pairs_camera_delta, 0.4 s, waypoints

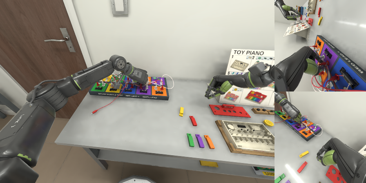R 328 18 473, -35 75 56, -22 -65 73, 0, tips 14 40 124, 18 52 126, 7 44 68, -10 41 61, -21 40 55. L 25 -48 647, 10 24 97, -96 -23 15, 1, tips 16 -35 124, 16 -56 126, 7 -45 64, -10 -43 57, -22 -42 52. Base. Head 6 42. Camera 466, 0 -74 -67

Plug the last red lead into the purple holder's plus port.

R: position x=+0 y=+0 z=+0 thumb thumb_x=+0 thumb_y=+3 thumb_z=-1 index index_x=+0 index_y=-3 index_z=-1 middle middle_x=+0 middle_y=+0 middle_z=+0 ring ring_x=+0 ring_y=+0 ring_z=+0 little little_x=+1 little_y=+0 little_z=-1 | L: position x=+0 y=+1 z=+1 grip=-1 thumb thumb_x=+0 thumb_y=-7 thumb_z=-2 index index_x=+1 index_y=+8 index_z=-3 middle middle_x=+0 middle_y=+0 middle_z=+0 ring ring_x=+0 ring_y=+0 ring_z=+0 little little_x=+1 little_y=+0 little_z=-1 | base forward=+0 left=+0 turn_left=+0.0
